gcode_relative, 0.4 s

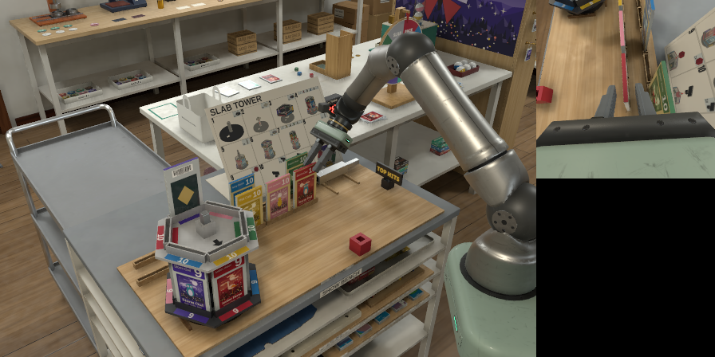R 469 -364 999, 50 51 -71, 72 -70 1, 30. Base. Camera 389 890 1741, 14 -84 -53, -99 -15 -2

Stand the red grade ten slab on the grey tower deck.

G91 G1 X10.3 Y10.8 Z-14.2
